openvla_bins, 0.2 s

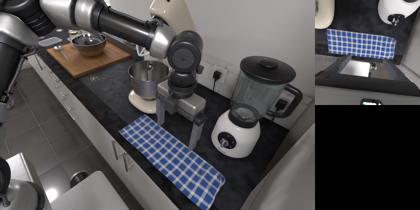R 57 89 548, -1 75 66, 68 49 -54, 124. Camera 1521, 1 -75 -66

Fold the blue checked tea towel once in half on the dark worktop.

127 132 135 128 128 128 246
